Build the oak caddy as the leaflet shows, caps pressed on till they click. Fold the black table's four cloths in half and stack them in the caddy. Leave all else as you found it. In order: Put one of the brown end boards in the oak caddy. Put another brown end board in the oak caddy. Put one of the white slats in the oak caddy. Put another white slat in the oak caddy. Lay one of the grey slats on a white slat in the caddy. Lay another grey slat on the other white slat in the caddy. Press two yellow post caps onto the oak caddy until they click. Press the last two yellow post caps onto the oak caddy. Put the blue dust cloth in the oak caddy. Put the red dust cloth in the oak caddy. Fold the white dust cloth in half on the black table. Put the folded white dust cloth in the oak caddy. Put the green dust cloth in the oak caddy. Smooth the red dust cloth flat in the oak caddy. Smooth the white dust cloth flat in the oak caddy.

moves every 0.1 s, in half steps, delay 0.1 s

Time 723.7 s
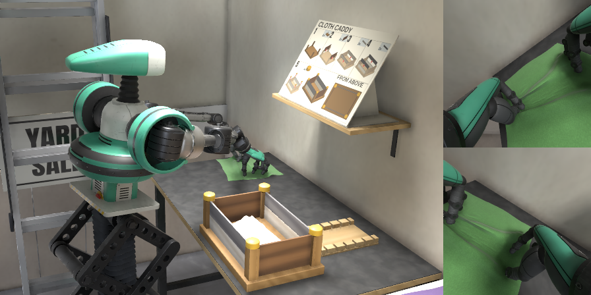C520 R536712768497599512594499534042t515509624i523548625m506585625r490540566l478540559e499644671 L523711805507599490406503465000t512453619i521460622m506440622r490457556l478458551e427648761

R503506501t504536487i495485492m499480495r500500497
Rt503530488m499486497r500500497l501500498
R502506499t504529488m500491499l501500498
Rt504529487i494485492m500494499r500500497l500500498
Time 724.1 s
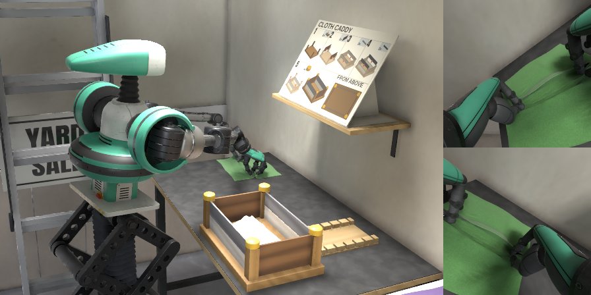C520 R535712768496599512594499534003t515533622i523543623m505560620r490540562l479540556e498644671 L523711805507599490406503465000t512453619i521460622m506440622r490457556l478458551e427648761

Rt504530487m500494499l500500498
R504506500t505529487m500495499r500501497l500500498
Rt506528487m500495499l500501498
R503506498t507527486m500495498r500501498l500501498
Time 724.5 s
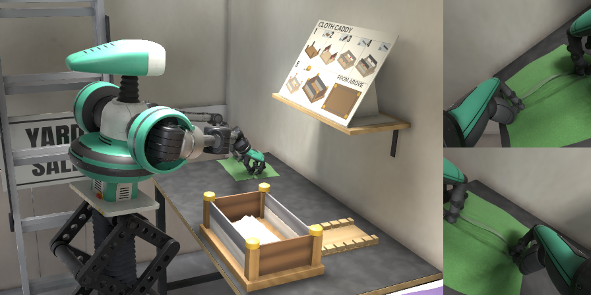C520 R535712768496599512594499534000t512539621i523544623m505555620r490540559l479540553e498644672 L523711805507599490406503465000t512453619i521460622m506440622r490457556l478458551e427648761

Rt507527486m500494498r500501498
Rl500501499
Rr500501499
Rr499502499
R503504498 L500500500
R503500498 L500496500
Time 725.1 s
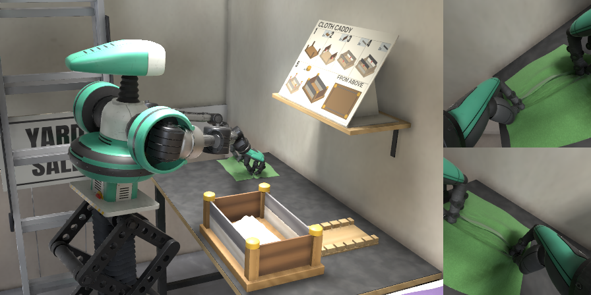C520 R535712768496599512594499534000t512540621i523544624m506555620r490543556l478542551e498644672 L523711805507599490406503465000t512453619i521460622m506440622r490457556l478458551e427648761

R503490498t507527486 L500490500498500501500
R503480498 L500482500498502501500t506486493i497508495m500508496r500499499l500500499
R502474499 L500474500498502501500t505493497i498505497m500505498r500499498
R499470498m499493496 L500470500t504498500i499503499m500502499r500499499
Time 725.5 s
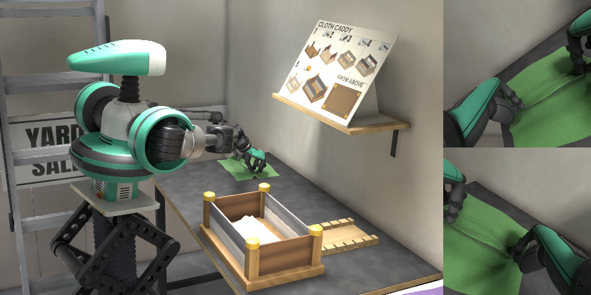C520 R536710768497599512594499534000t512541620i523544623m506555621r490543556l478542551e500643671 L523708805506599489406502466000t512452619i521459622m506440623r490457556l478458551e426647761

R499468498 L500468500
R500470500 L499468498
R500470500 L499470498498500501500
R500468500 L498470501r500500501
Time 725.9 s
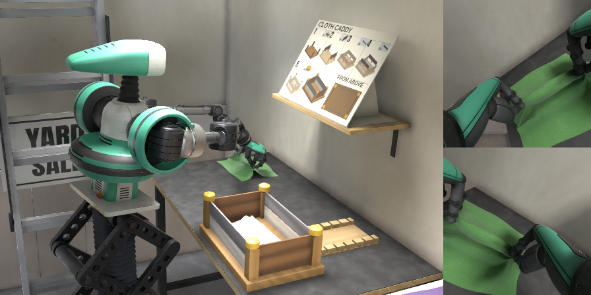C520 R536703768497599512594499534000t512542620i523544623m505556621r490543556l478542551e503640669 L523702805506599488406501466000t512453619i522458623m506440623r490456555l478458550e425645763

R499468498 L500468500
R499468498 L499468498
R500470500 L499470498
R500470500 L500470500
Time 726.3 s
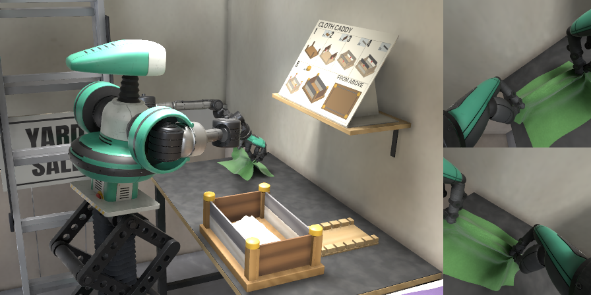C520 R536696767497599512594499534000t512542620i523544623m505556621r490543556l478542551e506636668 L523695805505599488406501466000t512453619i522458623m506440623r490456556l478458550e424642764

R500470500 L499468498
R499470498 L497468499
R499468498 L499470498
R499468498 L499470498
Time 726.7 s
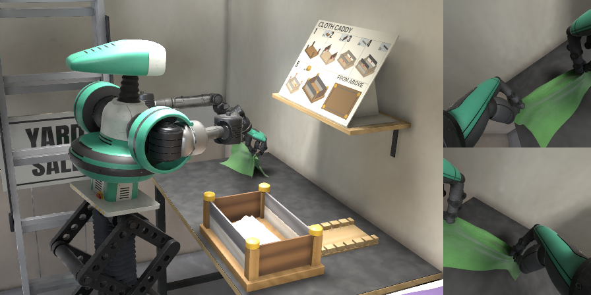C520 R536690767497599512594499534000t511542620i523544623m505556621r490543556l478542551e507633668 L523688805505599488406501466000t512453619i522458623m506440623r490456556l478458550e423640765

R499470498 L499468498
R499470498 L497468499499500503500e497480504
R496470497 L496470497e497480504
R496470497 L496470497
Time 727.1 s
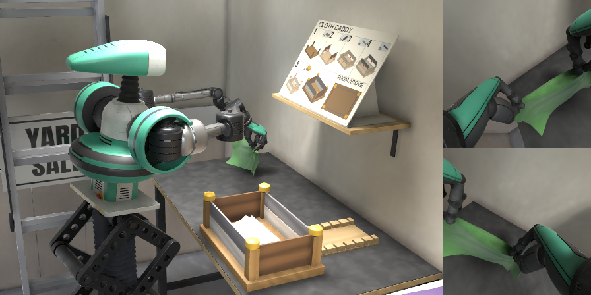C520 R536683767497599512594499534000t511542620i523544623m505556621r490543556l478542551e508630667 L522682805504599488406500466000t512453619i522458623m506440623r490456556l478458550e422636766

R496468497 L498468497
R497470495501500502500 L498470497
R497470495 L498470497
R496470497 L496468497
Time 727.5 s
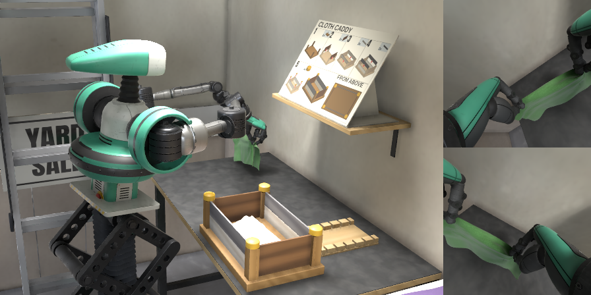C520 R535677766496599512594499534000t511542620i523544623m505556621r490543556l478542551e510627666 L522675804504599488406500466000t512453619i522458623m506440623r490456556l478458550e421634766

R496472497 L496470497
R495476496 L496476497
R496482497498502501500 L496484497
R499488498 L499488498
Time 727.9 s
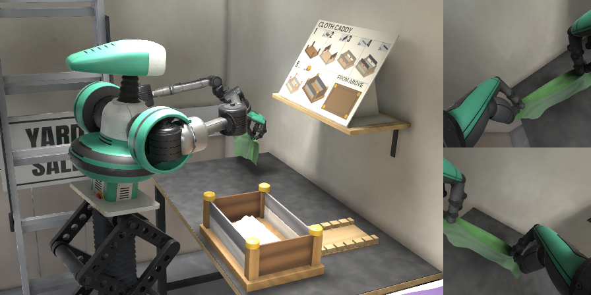C520 R534671766496599512594500534000t511542620i523544623m505556621r490543556l478542551e511624665 L521669803504599488406500466000t512453619i522458623m506440623r490456556l478458550e421632767

R499494498500500500500
L500496500
hold
hold
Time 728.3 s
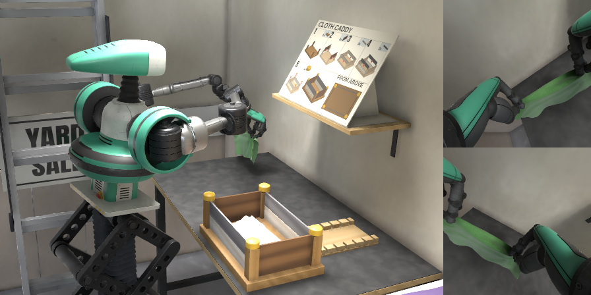C520 R534670766496599512594500534000t511542620i523544623m505556621r490543556l478542551e511623665 L521668803504599488406500466000t512453619i522458623m506440623r490456556l478458550e420631767

hold
hold
hold
R500498500
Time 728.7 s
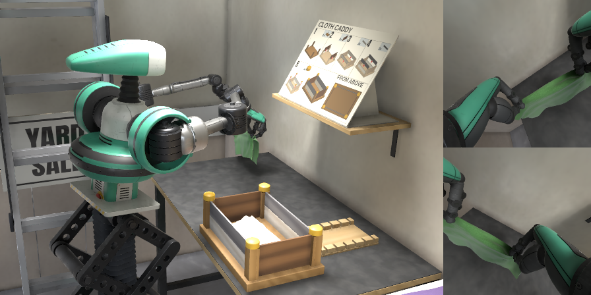C520 R534670766496599512594500534000t511542620i523544623m505556621r490543556l478542551e511623665 L521668803504599488406500466000t512453619i522458623m506440623r490456556l478458550e420631767

hold
hold
hold
hold
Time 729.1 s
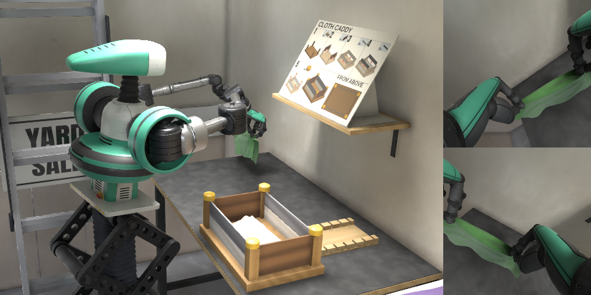C520 R534670766496599512594500534000t511542620i523543623m505556621r490543556l478542551e511623665 L521668803504599488406500466000t512453619i522458623m506440623r490456556l478458550e420631767

hold
hold
hold
hold
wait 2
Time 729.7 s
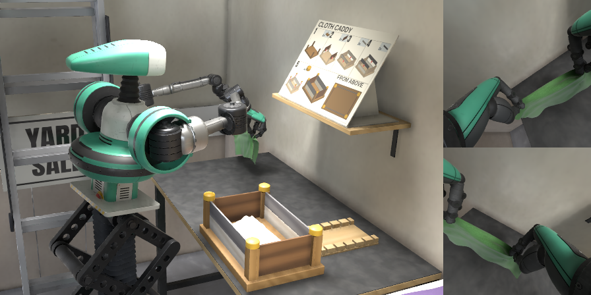C520 R534670766496599512594500534000t511542620i523543623m505556621r490543556l478542551e511623665 L521668803504599488406500466000t512453619i522458623m506440623r490456556l478458550e420631767

hold
hold
B499500498
B491499487
B480498469
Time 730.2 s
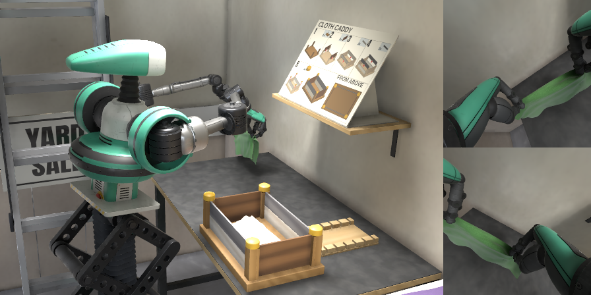C520 R534670766496599512594500534000t511542620i523543623m505556621r490543556l478542551e511623665 L521668803504599487406500466000t512453619i522458623m506440623r490456556l478458550e421631767

B469497453
B462496444
L495492491 B461496442
B465497447
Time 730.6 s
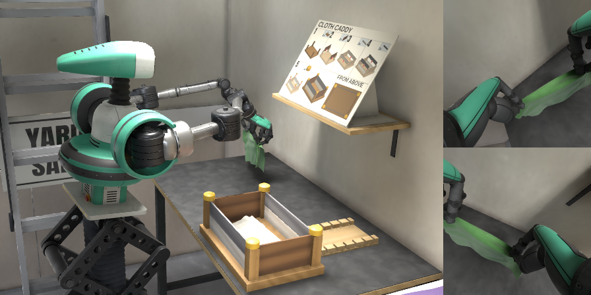C520 R539670742497599512598500522000t511542620i523543623m505556621r490543556l478542551e503623645 L531668781502599487402499479000t512453619i522458623m506440623r490456556l478458550e427631758

B474498460
B486499477
hold
hold
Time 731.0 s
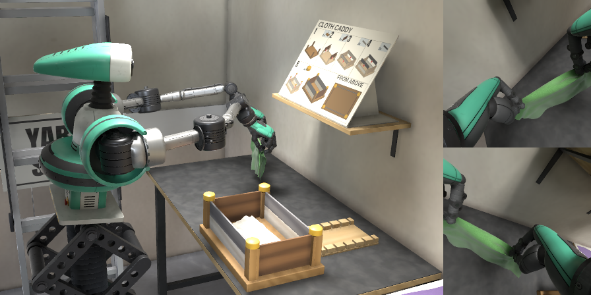C520 R540669718499599513600499509000t511542620i523543623m505556621r490543556l478542551e493623627 L537667757501599487400500491000t512453619i522458623m506440623r490456556l478458550e431631748

hold
hold
hold
hold
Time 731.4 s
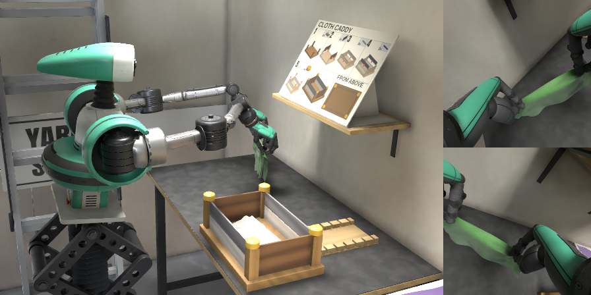C520 R542670719499599512600500509000t511542620i523543623m505556621r490543556l478542551e494623627 L538669758501599487400499491000t512453619i522458623m506440623r490456556l478458550e432631748

hold
hold
hold
hold
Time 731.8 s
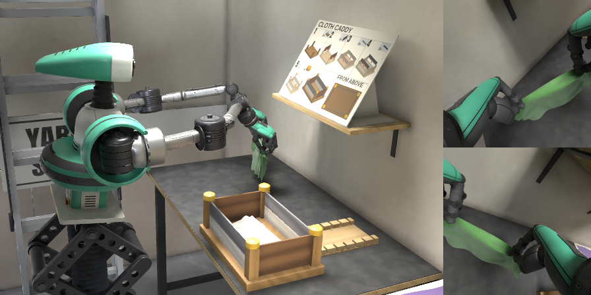C520 R541670719499599512600500509000t511542620i523543623m505556621r490543556l478542551e493623627 L538668758501599487400500491000t512453619i522458623m506440623r490456556l478458550e431631748

hold
hold
hold
hold
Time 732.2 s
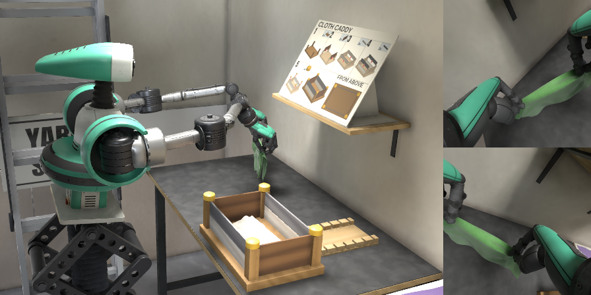C520 R541670718499599512600500509000t511542620i523543623m505556621r490543556l478542551e493623627 L538668758501599487400500491000t512453619i522458623m506440623r490456556l478458550e432631748

hold
hold
hold
hold
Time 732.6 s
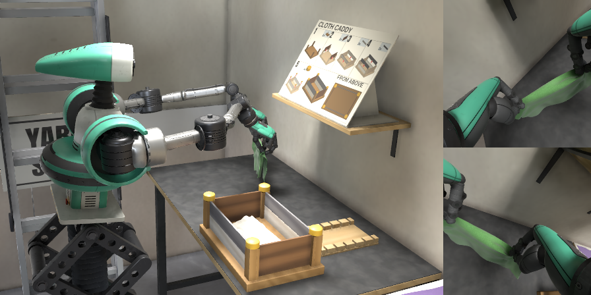C520 R541670719499599512600500509000t511542620i523543623m505556621r490543556l478542551e493623627 L538668758501599487400500491000t512453619i522458623m506440623r490456556l478458550e432631748

hold
hold
hold
hold
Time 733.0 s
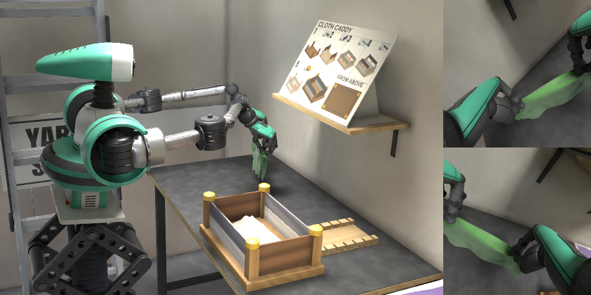C520 R541670719499599512600500509000t511542620i523543623m505556621r490543556l478542551e493623627 L538668758501599487400500491000t512453619i522458623m506440623r490456556l478458550e432631748

hold
hold
hold
hold
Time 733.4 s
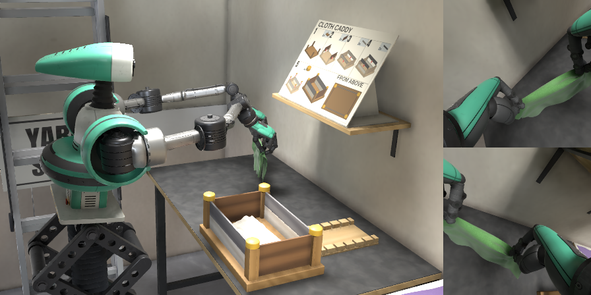C520 R541670719499599512600500509000t511542620i523543623m505556621r490543556l478542551e493623627 L538668758501599487400500491000t512453619i522458623m506440623r490456556l478458550e432631748

hold
hold
hold
hold
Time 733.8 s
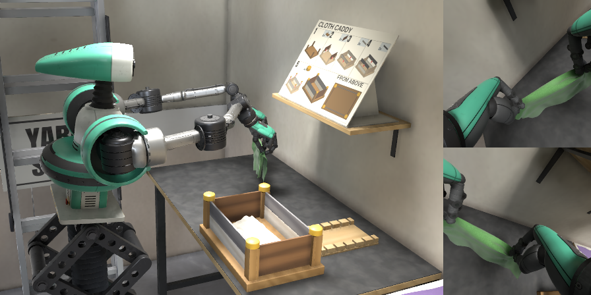C520 R541670719499599512600500509000t511542620i523543623m505556621r490543556l478542551e493623627 L538668758501599487400500491000t512453619i522458623m506440623r490456556l478458550e432631748

hold
hold
hold
R498498492 L498498492
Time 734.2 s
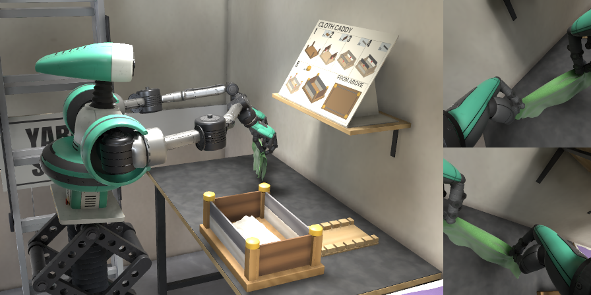C520 R541670719499599512600500509000t511542620i523543623m505556621r490543556l478542551e493623627 L538668758501599487400500491000t512453619i522458623m506440623r490456556l478458550e432631748

R497498483 L496498484
R499496473500498500500 L494496473500498500500
R497494465500496500500 L492494465500496500500
R494492460501496502500 L491492459500496500500
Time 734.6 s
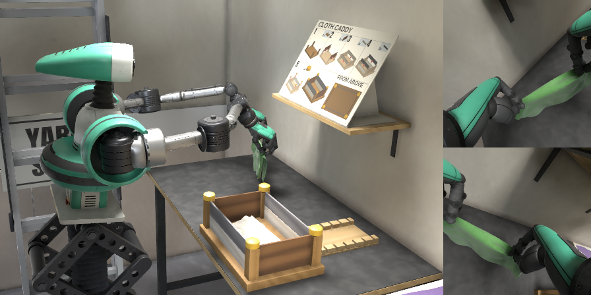C520 R541669714499599512599500510000t511542620i523543623m505556621r490543556l478542551e496622623 L537668754501599487401500490000t512453619i522458623m506440623r490456556l478458550e430631749

R493490458501496502500 L489490456500496500500
R494488457499496503500 L487490457
R494488457499496503500 L488488458500496500500t505495498i498505498m500503499l501500501
R493488458499496503500 L488488458499496503500t504496499i498504498m500502499
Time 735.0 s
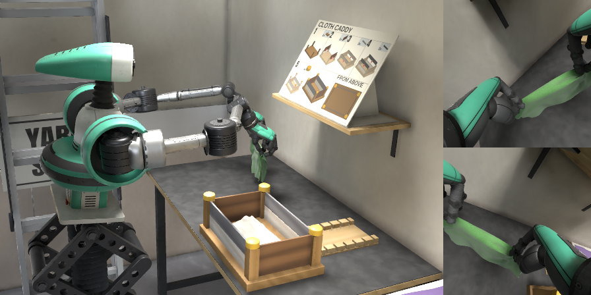C520 R540667705498599513599501513000t511542620i523543623m505556621r490543556l478542551e501621612 L535666745501599487401500487000t512453619i522458623m506440623r490456556l478458550e427631751

R491488459498496501500 L486486459499496503500t504497499
R492486461498496501500 L486486459
R492486461501496502500 L485486460498496501500
R490484462501496502500 L485484460498496501500
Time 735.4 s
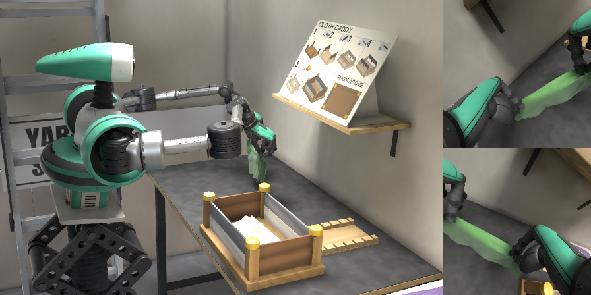C520 R538664696497599512599501516000t511542620i523543623m505556621r490543556l478542551e504620602 L532663736501599487401499484000t512454620i522458622m506440623r490456556l478458551e425630752

R489482465499494503500 L485482460501496502500e497486502
R490480466499494503500 L484480463501496502500e497484502
R490478466499494503500 L483478466499496503500
R488478466497496504500 L480478465499494503500
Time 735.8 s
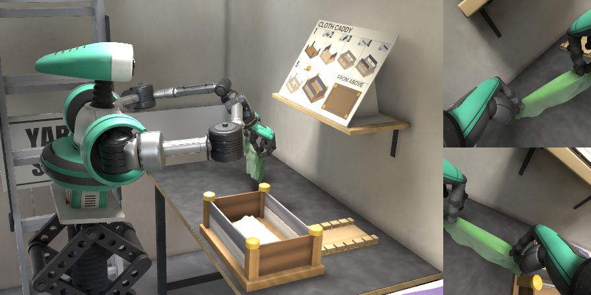C520 R536661688495599512598502520000t511542620i523543623m505556621r490543556l478542551e505618593 L528659727500599487402498481000t512454620i522458622m506440623r490456556l478458551e424628753

R489476467499496503500 L482474464499494503500
R489474467499494503500 L483474466499496503500
R488474466499494503500 L482474464499496503500
R488476466499494503500 L482474464499496503500
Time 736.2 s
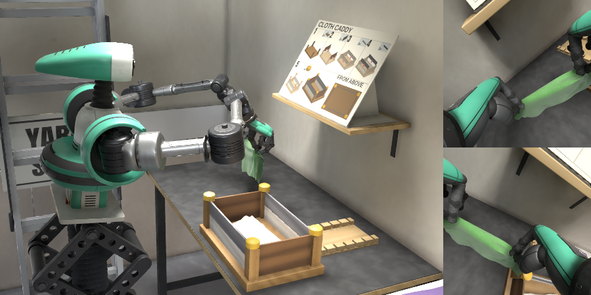C520 R533655681493599512597504524000t511542620i523543623m505556621r490543556l478542551e505616585 L525654720499599487403496477000t512454620i522458622m506440623r490456556l478458551e425626753

R488478466499496503500 L482476464498496501500
R488476466499496503500 L480478465498496501500
R486476467499494503500 L478476464499496503500
R484476468498494501500 L478474464501496502500
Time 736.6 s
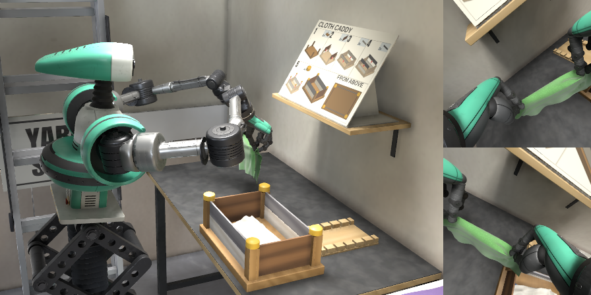C520 R531650673491599511596506528000t511542620i523543623m505556621r490543556l478542551e504615577 L520649712498599486404495474000t512454620i522458622m506440623r490456556l478458551e425624752

R484476468498496501500 L478474464501496502500
R484474468501496502500 L478476464498496501500e503484498
R485476465501494502500 L480478463498496501500e508478493
R485480465 L481480462501496502500e511482491
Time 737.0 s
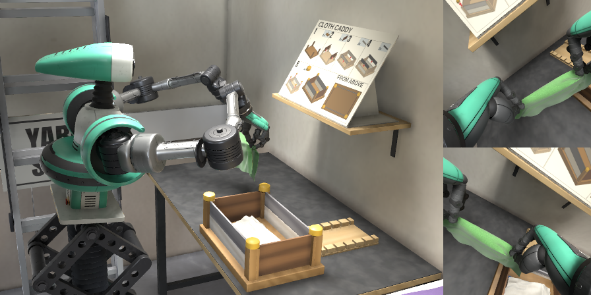C520 R527645666490599511595506531000t511542620i523543623m505556621r490543556l478542551e503614570 L515644704498599486405494470000t511454620i522458622m506440623r490456556l478458551e426621752

R488482466498496501500 L481480462500496500500
R489492465498496501500 L483490461498496501500
R491492464500496500500 L488490463
R495494462 L490496462501496502500
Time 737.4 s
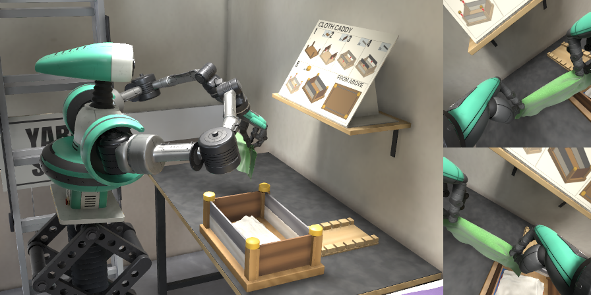C520 R525642658490599510594506534000t511542620i523543623m505556621r490543556l478542551e500614563 L512641696498599485406493467000t511454620i522458622m506440623r490456556l478458551e428618750

R496496461499496503500 L491498459
R497498458 L493498456500498500500
R499500457500496500500 L495498455499498498500
R499498457 L497498454499496498500
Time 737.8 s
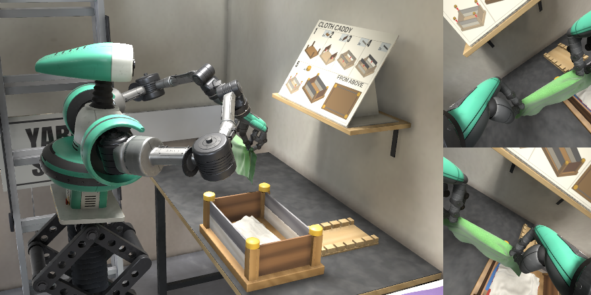C520 R524642649489599510593507536000t511542620i523543623m505556621r490543556l478542551e497615554 L510640687498599486406493465000t511454620i522458622m506440623r490456556l478458551e433617747

R500498454500498500500 L497498454
R501498453499498498500 L499498453502498499500
R501500453499498498500 L500498452502498499500
R503498452500498500500 L500498452e526486472
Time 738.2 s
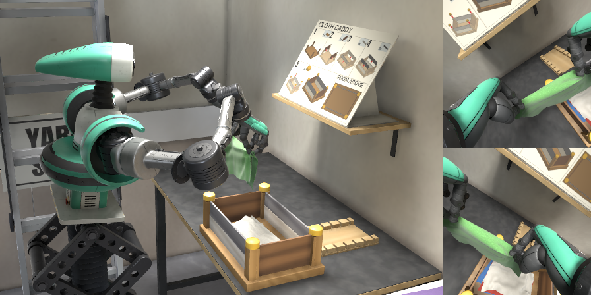C520 R524641640490599510592506538000t511542620i523543623m505556621r490543556l478542551e492617545 L510640676499599486407494463000t511454620i522458622m506440623r490456556l478458551e439615742

R506498453500498500500 L501498453500498500500
R505498456 L502500455499498498500
R505500456 L504500454
R507500455500500500500 L507500455
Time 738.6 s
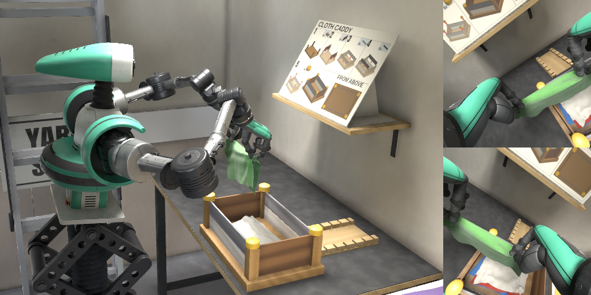C520 R525641629490599510592505539000t511542620i523543623m505556621r490543556l478542551e486619537 L511640666500599486408495462000t511454620i522458622m506440623r490456556l478458551e444613736

R507500455502500499500 L507498455501500497500
R509500454 L510498456
R510500456 L510500456
R511500455499500498500 L511500455501500497500e520486461
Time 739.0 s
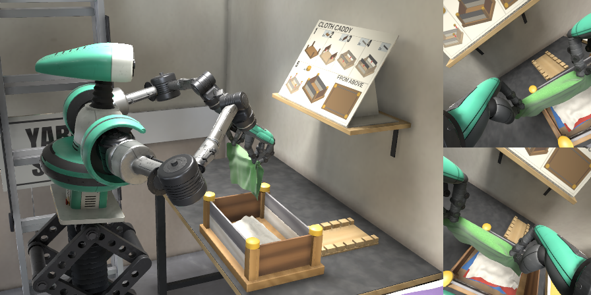C520 R527641619491599510592505539000t511542620i523543623m505556621r490543556l478542551e479620530 L513640656501599486408496462000t511454620i522458622m506440623r490456556l478458551e450612728

R511500455 L511500455
R510500456501500497500 L510500456
R510500456 L510500456
R510500456 L510500456501500497500
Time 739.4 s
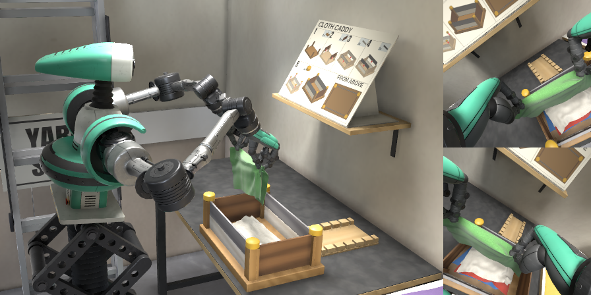C520 R530642610492599510592503539000t511542620i523543623m505556621r490543556l478542551e472621525 L515640646502599487408497462000t511454620i522458622m506440623r490456556l478458551e454610720

R508500457501500497500 L508502457
R505502456 L506502458501498497500
R502504455 L503504457
R500512454502500499500 L500512454501500497500e507486464
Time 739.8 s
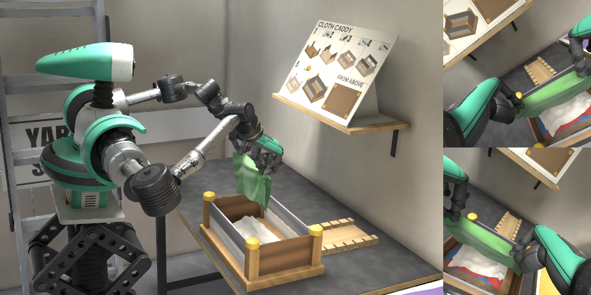C520 R532642600494599511592502539000t511542620i523543623m505556621r490543556l478542551e465623521 L517641637503599488408498461000t511454620i522458622m506440623r490456556l478458551e457609711

R498520455 L496520456e501474469
R493526463501500497500 L494524464501500497500e499472473
R490526474 L490526474e497480483
R487530484 L488528484e500492491
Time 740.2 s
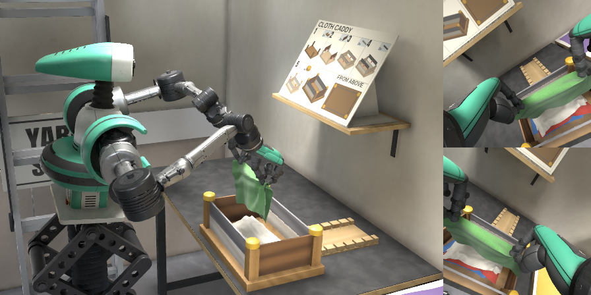C520 R531647591495599512592500539000t511542620i523543623m505556621r490543556l478542551e456624517 L516646628505599488408500461000t511454620i522458622m506440623r490456556l478458551e458605704

R489526492 L489526492
R494520497e489508497 L494520497
R496514497 L496514500
R497506499 L497506499
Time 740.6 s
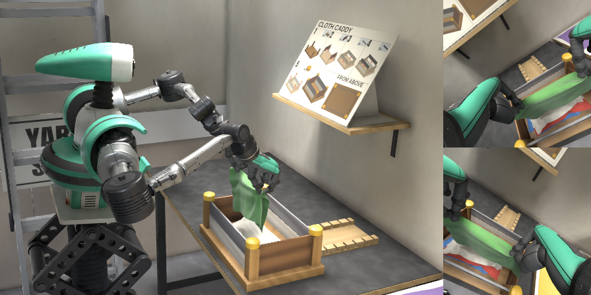C520 R529652590495599512592500539000t511542620i523543623m505556621r490543556l478542551e451625516 L514651626505599488408500461000t511454620i522458622m506440623r490456556l478458551e459605702

hold
hold
hold
hold
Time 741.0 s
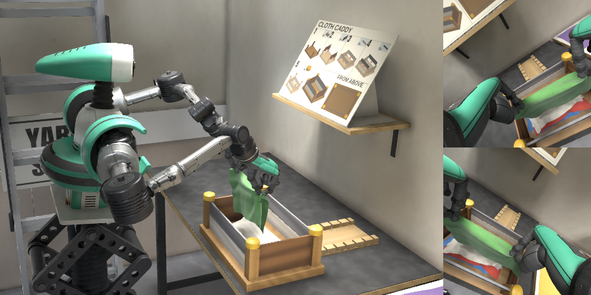C520 R529653589495599512592500539000t511542620i523543623m505556621r490543556l478542551e450625515 L514651626505599488408500461000t511454620i522458622m506440623r490456556l478458551e459605703

hold
hold
hold
hold
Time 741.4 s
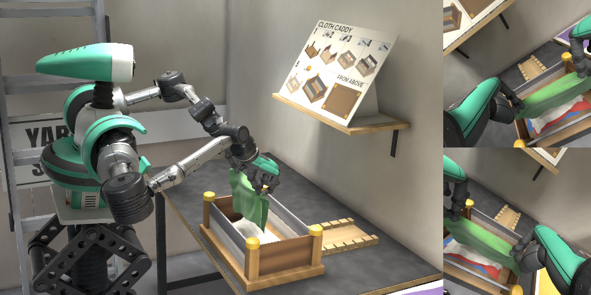C520 R529653589495599512592500539000t511542620i523543623m505556621r490543556l478542551e450625515 L514651626505599488408500461000t511454620i522458622m506440623r490456556l478458551e459605703

hold
hold
hold
hold
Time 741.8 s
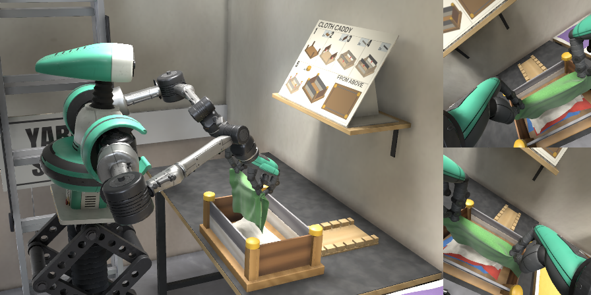C520 R529653589495599512592500539000t511542620i523543623m505556621r490543556l478542551e450625515 L514651626505599488408500461000t511454620i522458622m506440623r490456556l478458551e459605703

hold
hold
hold
hold
